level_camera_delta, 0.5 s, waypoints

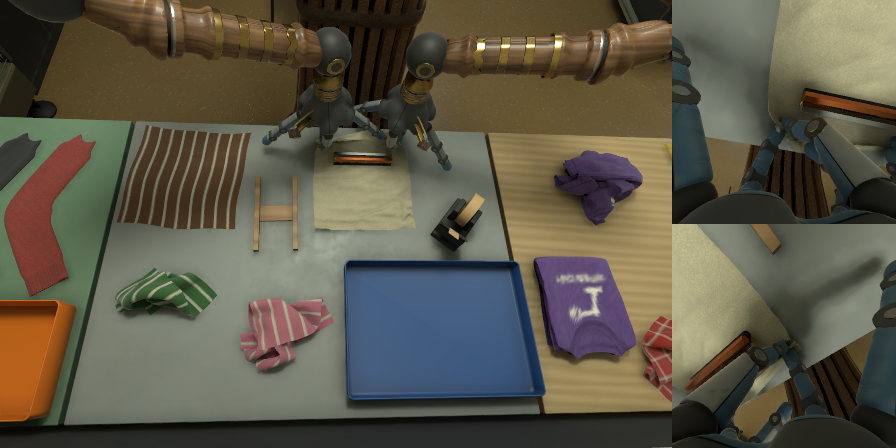R 24 780 544, 1 100 -1, -11 1 99, 0, tips 0 -6 181, 146 0 157, 0 11 181, -145 0 159. L 211 781 551, 1 100 0, -53 1 -85, 0, tips 0 8 179, 146 0 158, 0 -11 179, -146 0 157. Base. Camera 800, 6 93 37, 100 -7 0

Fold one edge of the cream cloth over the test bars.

R498487496500500490500t500527479i484500512m500460470r516500512 L501486495500500505500t500475483i485500511m500537473r516500511 B500500500
